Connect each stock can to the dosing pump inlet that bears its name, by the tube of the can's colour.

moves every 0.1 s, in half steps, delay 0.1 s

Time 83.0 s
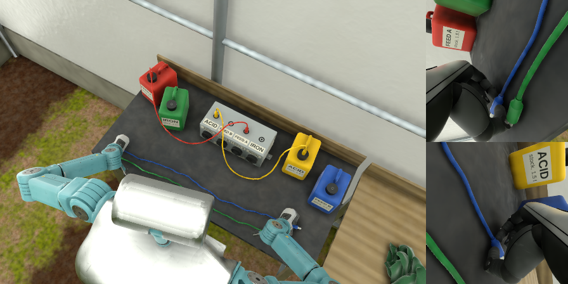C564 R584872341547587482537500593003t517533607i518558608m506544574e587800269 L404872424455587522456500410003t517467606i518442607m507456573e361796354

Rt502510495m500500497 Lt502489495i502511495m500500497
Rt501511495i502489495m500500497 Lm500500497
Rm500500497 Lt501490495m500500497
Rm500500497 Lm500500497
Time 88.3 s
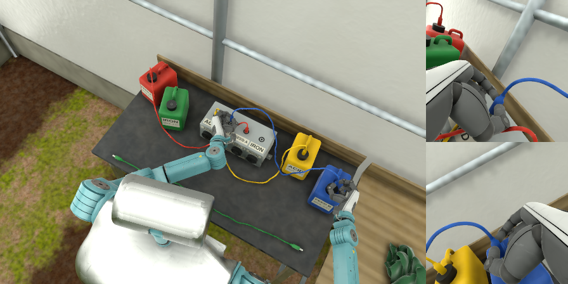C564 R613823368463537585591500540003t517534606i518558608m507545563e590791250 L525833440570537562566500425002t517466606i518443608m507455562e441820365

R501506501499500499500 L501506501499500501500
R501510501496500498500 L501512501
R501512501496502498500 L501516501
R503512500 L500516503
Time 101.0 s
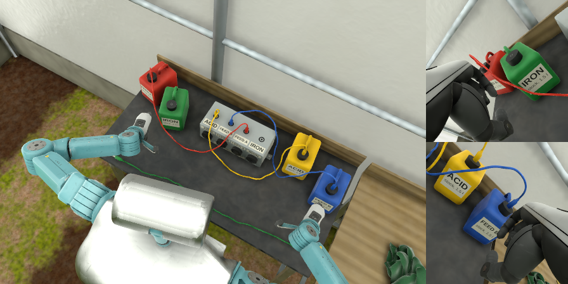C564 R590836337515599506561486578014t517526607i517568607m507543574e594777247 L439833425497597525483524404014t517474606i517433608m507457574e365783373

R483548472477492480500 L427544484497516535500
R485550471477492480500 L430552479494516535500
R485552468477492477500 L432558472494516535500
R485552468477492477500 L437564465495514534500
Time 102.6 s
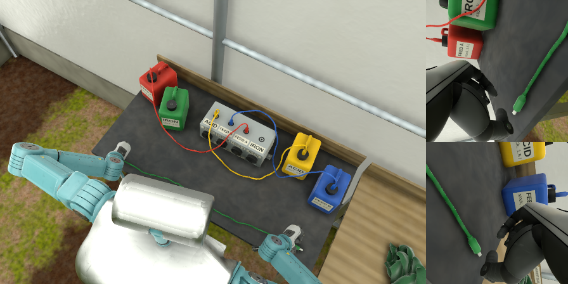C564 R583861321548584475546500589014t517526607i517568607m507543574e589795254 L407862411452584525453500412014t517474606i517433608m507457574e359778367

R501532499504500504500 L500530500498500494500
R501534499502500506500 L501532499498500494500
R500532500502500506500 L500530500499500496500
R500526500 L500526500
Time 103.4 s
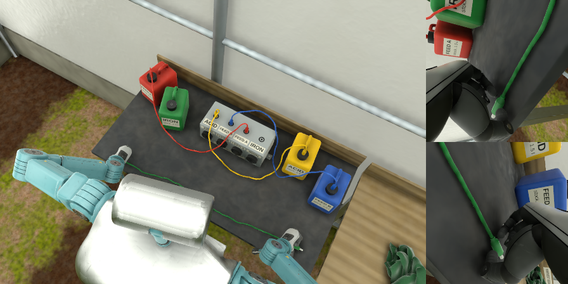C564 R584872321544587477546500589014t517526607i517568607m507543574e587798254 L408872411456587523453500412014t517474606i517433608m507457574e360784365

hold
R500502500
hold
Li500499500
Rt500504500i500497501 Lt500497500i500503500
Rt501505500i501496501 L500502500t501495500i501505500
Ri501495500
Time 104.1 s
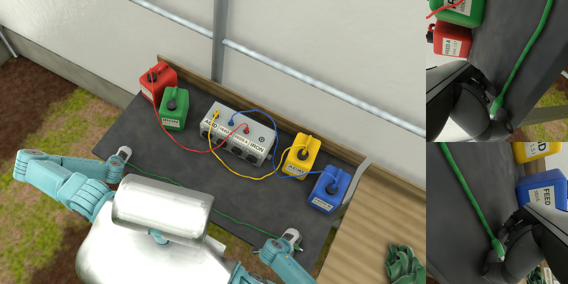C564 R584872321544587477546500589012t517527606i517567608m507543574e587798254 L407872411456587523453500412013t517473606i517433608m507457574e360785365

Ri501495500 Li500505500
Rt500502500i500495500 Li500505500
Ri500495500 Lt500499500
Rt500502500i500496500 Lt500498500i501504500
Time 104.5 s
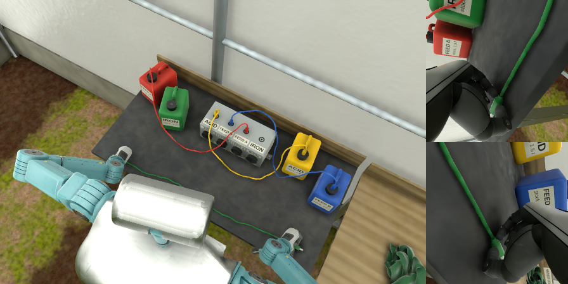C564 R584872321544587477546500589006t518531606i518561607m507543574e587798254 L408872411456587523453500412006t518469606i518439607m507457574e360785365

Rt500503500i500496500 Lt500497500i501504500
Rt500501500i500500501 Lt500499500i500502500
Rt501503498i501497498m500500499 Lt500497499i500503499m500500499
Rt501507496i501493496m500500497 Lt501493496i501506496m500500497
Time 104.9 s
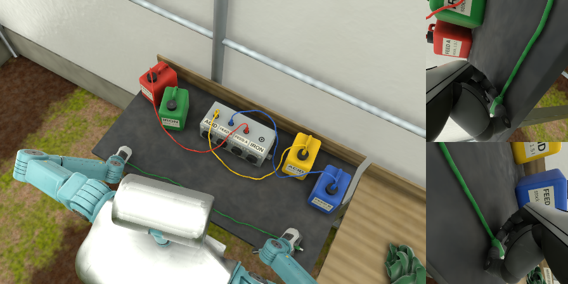C564 R584872321544587477546500589003t517533607i518559608m507543574e587798254 L408872411456587523453500412003t518467606i518442607m507457574e360785365

Rt501510495i502490495 Lt501490495i502509495
Rt501509496m500500497 Lm500500497
Rt501510495i502489495m500500497 Li502510496m500500497
Rm500500497 Lt501490495i502511495m500500497
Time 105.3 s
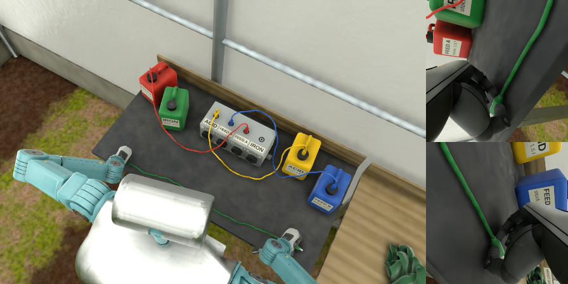C564 R584872321544587477546500589002t518534606i519558607m507543570e587798254 L407872411456587523453500412002t518466606i519442607m507457571e360785365

Rm500500497 Lm500500497
Rm500500497 Lt501489495m500500497
Lm500500497
Rm500500497
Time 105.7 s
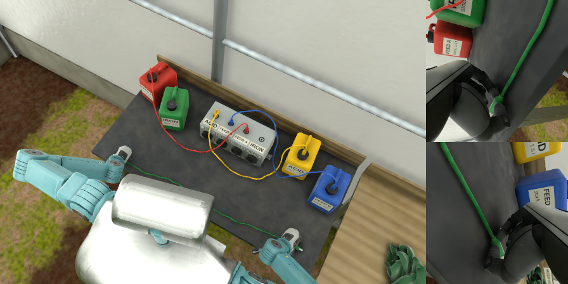C564 R584872321544587477546500589002t518534606i518558607m507543567e587798254 L407872412456587524453500412001t518466606i520442608m507457567e360785365

Lm500500497
hold
Rm500501498 L500502497
R500490500 L501492499m500499499
R500476500501500501500 L501480501499500499500
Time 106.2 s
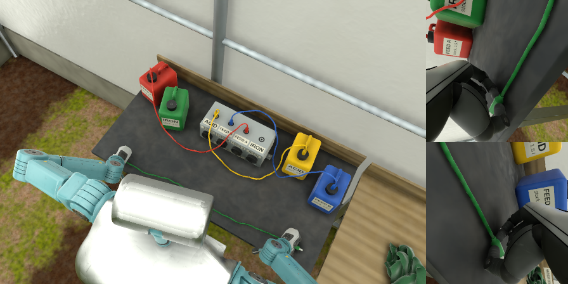C564 R584872321544587477546500589002t518534606i518558607m507544563e587798254 L408872411456587523453500412001t518466606i520442608m507457564e360785365

R495458507505502503500t501509496i502490495m500501499 L504464510499498493500t502491496i500510494
R488446513511506506500t500505498i501493497 L510452518498496489500t501495498i499506496m500499499
R477434526518508511500t500504498i501495497 L519442534497496481500t501496499i499505497
R469428538520510514500 L526438544496494474500
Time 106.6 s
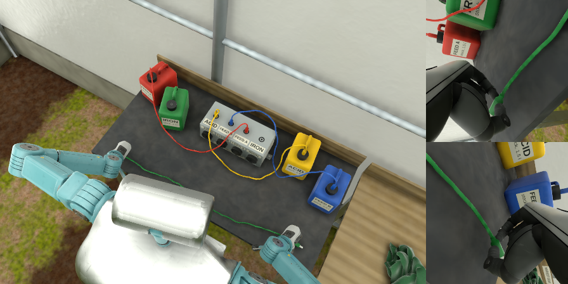C564 R582863323541589481549496587003t518534606i518558608m507545562e588795253 L409864414461590521455502411002t518466606i518442608m507455563e359779367

R462424547523512517500 L532436551495492470500i501505497
R459424553527514519500e504504529 L534440556495492467500
R460428557529516520500e502508536 L534442556494492466500
R464434562529516520500 L532446554494492466500
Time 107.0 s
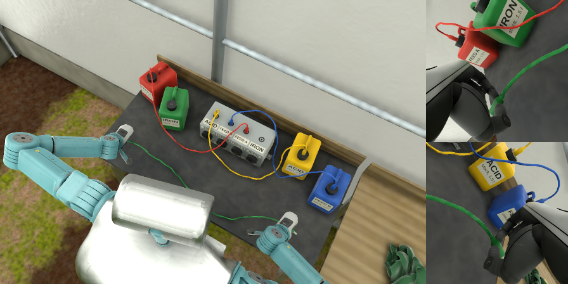C564 R573847334528596495557487581003t518534606i518558608m507545562e589794256 L417851424481597516461507408003t518466607i518442608m507455562e358769370

R466440565529514520500 L531448553494492466500
R471446566530514519500 L530452551495492467500
R475450568530514519500 L528452550495492467500
R479454570529514520500 L528454547495492467500
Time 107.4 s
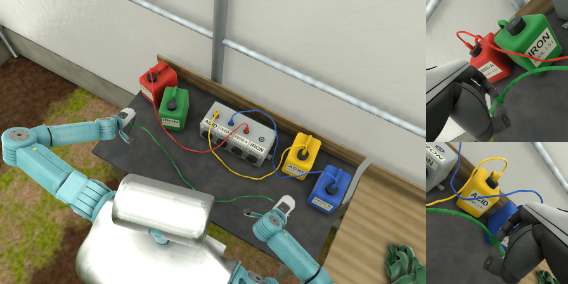C564 R566835348515598513568480571003t518534606i518558608m507545562e588798265 L424841435504599511468511406003t518466607i518442608m507455562e359764371

R482456570529514520500 L530454543494492466500
R482458570530514519500i501494497e483516547 L532452542494492466500
R482460570530514519500e480516547 L533450537495490467500
R482462570529514520500e476518548 L532448533495490467500
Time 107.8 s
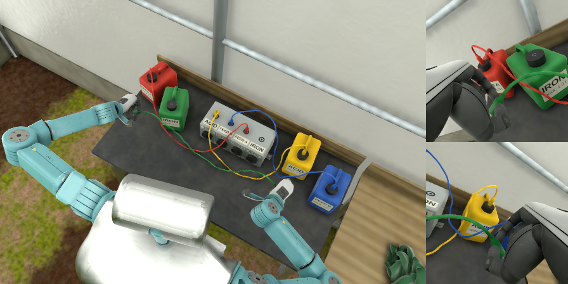C564 R562826364503594533578477558003t518534606i518558608m507545562e585802275 L432830444527596507477513404003t518466607i518442608m507455562e359765372

R483462571529514520500t500506497i501493496e473518548 L532448527495492467500
R483462571530514519500t500507497i501492496e470518548 L534446523495492467500
R483462571530516519500t501508496i502491495e466516549 L537446518495492467500
R482462573530516519500t501507497i502492496e464516550 L536444513494492466500
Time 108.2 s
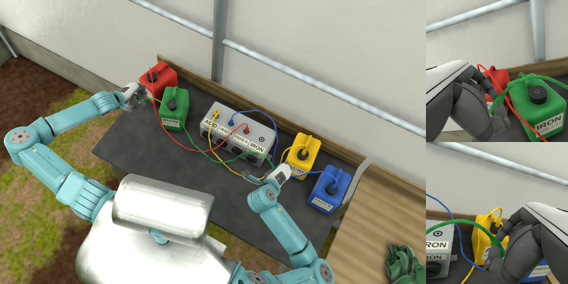C564 R558817380495585552587478545003t517534606i518558608m507545562e579806285 L440819449549587505487513402003t518466607i518442608m507455562e360767373

R480460574530514519500t501508496i502491495 L536442508494492466500
R480462574530514519500t501509496i502490494 L538442501493492468500
R481466578529514520500t500508497i501491495 L543442497495492467500
R481478584529514520500t501509496i501490494 L548450497494492466500
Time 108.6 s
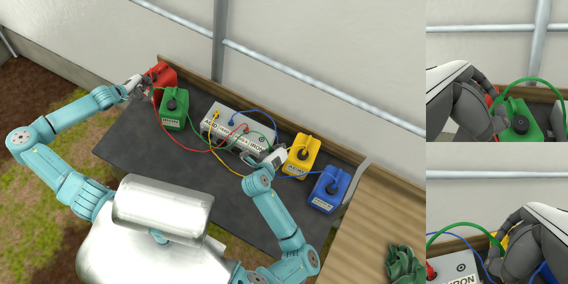C564 R554809396491571570594482531002t518534606i520557608m507545562e571809296 L449806450568573504495510401003t518466607i518442608m507455562e361769374

R485500588530514519500t501510495i501489493e451508547 L555474502494492466500t500494497i501506497e521544511
R488528586530516519500e448512535 L557506510495490467500t500495498i501505498e530568513
R497562572530516519500e447522518 L546546515495490467500t500494497i501506497e535584503
R502586554529514517500e449528503 L532576517495492467500t501495498i501505498e536590492
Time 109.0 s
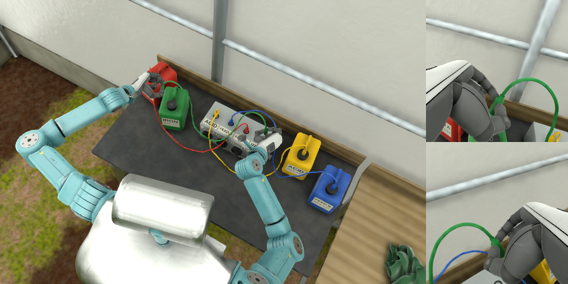C564 R551810415490554584598491517002t518534606i518557608m507545562e561811307 L461802451583555506504506400003t518466606i518442608m507455562e365777376

R506596534525512516500e456528493 L516588518495494470500i501506497e533582486
R509592522520510514500 L510582515494494476500i501505497e532566488
R508576515512506508500 L506568513498494486500e526542493
R505554509505502503500 L505550509500498494500t500495498e518524500
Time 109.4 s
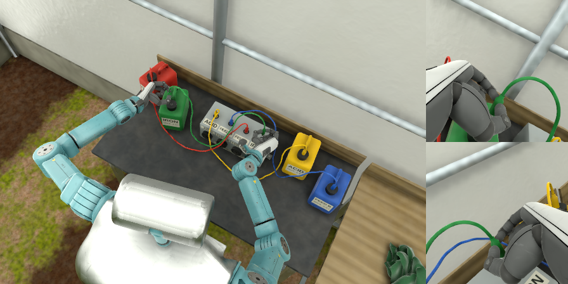C564 R553828422493538592600499508002t518534606i518557608m507545562e551816307 L465819455592538508509500400003t518466606i518442608m507455562e372793374

R503528503501500501500t501509496i502490494 L502524506e510510502
Rt500505498i501493496 Le503504500
R500500500t500504499i501495497 L499498501500498500500
hold
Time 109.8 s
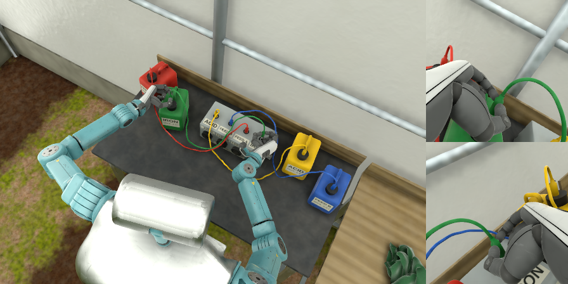C564 R553833423492537593600500508002t518534606i518558608m507545562e549817307 L465823456593537509509500400003t518466606i518442608m507455562e375796374

hold
hold
hold
hold
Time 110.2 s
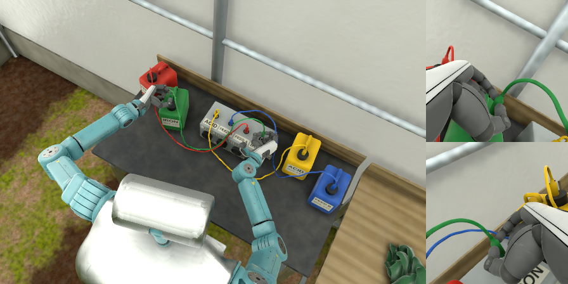C564 R553833423492537593600500508003t517533607i518558608m507545562e549817307 L465823456593537509510500400003t518466606i518442608m507455562e375797374

hold
hold
hold
hold
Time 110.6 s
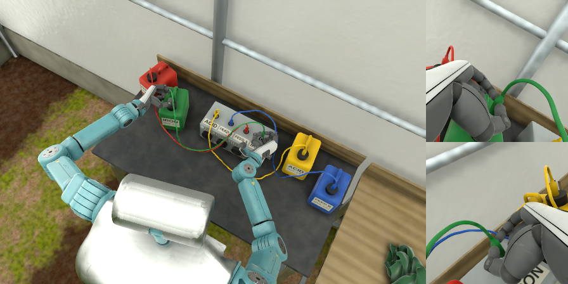C564 R553833423492537593600500508003t517533607i518558608m507545562e549817307 L465823456593537509510500400003t518466606i518442608m507455562e375797374

hold
hold
hold
hold
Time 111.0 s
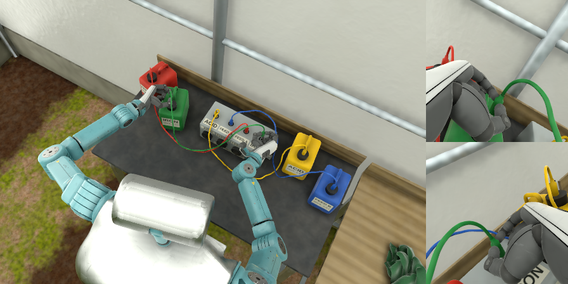C564 R554833423492537593600500508003t517533607i518558608m507545562e549817307 L465823456593537509510500400003t518466606i518442608m507455562e375797374

hold
R501506499 L500506500500500503500
R501512499499500499500 L500512497502500506500
R501514499497500497500 L500514497502500506500
R500512500 L499514499504502504500
R500512500499500499500 L500512500
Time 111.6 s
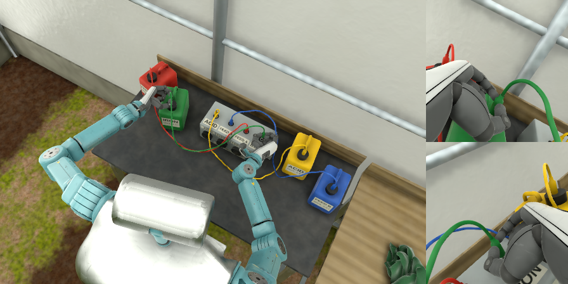C564 R554835423493538592600499508003t517533607i518558608m507545562e549817307 L465825455592539510510502401003t518466606i518442608m507455562e375798373

R500510500 L500510500
R500510500 L501510499
R500510500 L500510500
R500510500 L500510500
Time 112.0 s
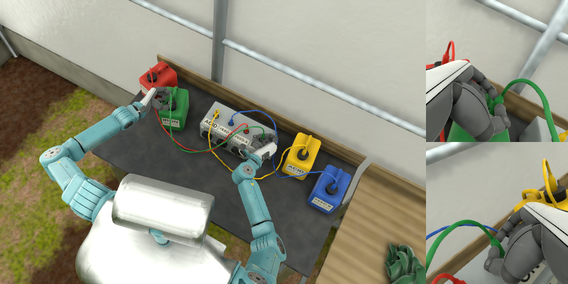C564 R554837423493538592600498508003t517533607i518558608m507545562e548817307 L465827455591540509509503400003t518466606i518442608m507455562e376799373

R500508500 L500510500
Li501506497
R500506500t500506497i501494496 Lt500493497i501507496
Rt501507497i502493496 L500506500i501508496
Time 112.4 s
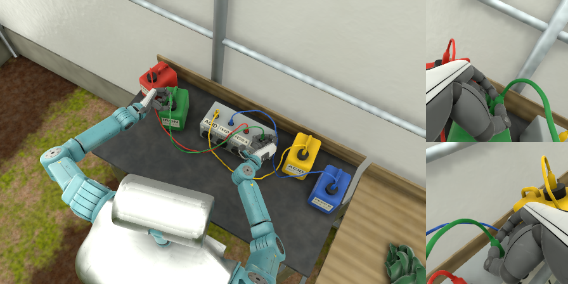C564 R554838423493538592600498508003t518533607i518558608m507545562e548818307 L465828455591540510509503400003t518466606i518442608m507455562e376799373

Rt501508496i502492495 Lt501491496i502509495
Rt501509496i502491495 Lt501490495i502510494
Rt500510495i501490494 Lt500489495i502511494
Ri501489494
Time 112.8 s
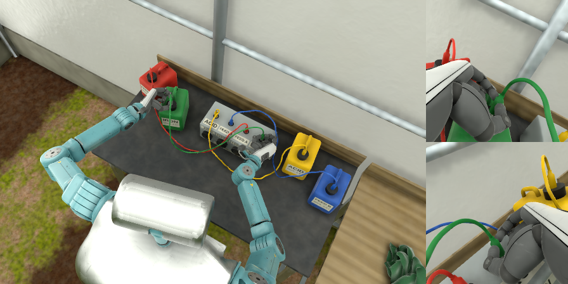C564 R554839423493538592600498508002t518534606i519558607m507545562e547818307 L465829455591540510509503400003t519466606i518442607m507455562e376799373

hold
Rt501510495
R500506500t501514493i503486492m500500501 L500506500499500501500t501486492i503514491m500500501
R500510500497502500500t503523486i505479484 L500512500t502477485i505521484
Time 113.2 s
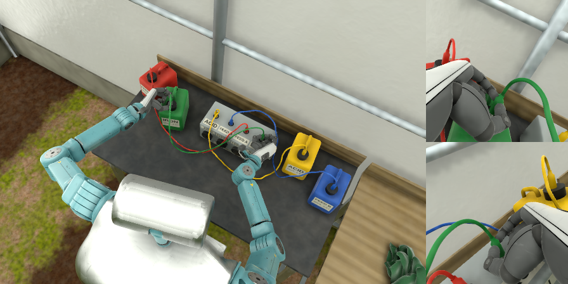C564 R554838423493538592600498508002t518534606i518558607m507545562e548818307 L465828455591540510509503400003t518466606i518442608m507455562e376799373

R500514500t503527482i506475480 L501518499t503473481i506525480
R499520501497500500500t503528481 L501522499498500504500
R499524501496500498500i506474479 L501526499t503473481i506526479
R500522503t503527480 L500524500498498504500t503474481m500500499
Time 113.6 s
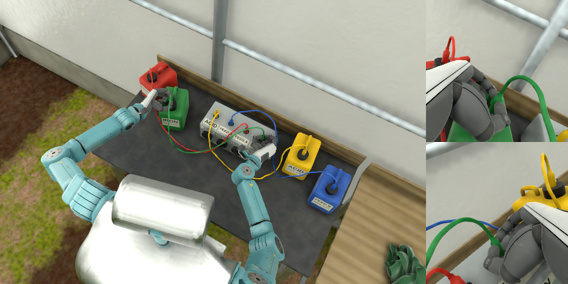C564 R554840423494539592600498508001t519535606i519558608m507545563e547818307 L465830455591541510509504400001t519464605i519442608m507455563e377799374

R500526500494500500500t503526481 L499528499i506526480
R501528499 L497532497498500504500
R501532499494500500500 L497536497497500505500
R501536499 L496542498
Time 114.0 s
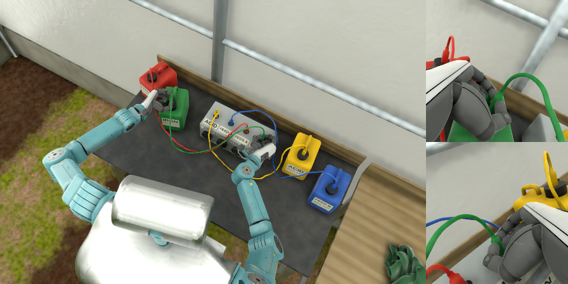C564 R554841424494540591600497508000t521536605i519558608m507545563e546817308 L466831456591541511509505401000t521463605i519442608m507455562e378801373

R501538499 L496544498
R503536497
hold
L499540499
R503534497
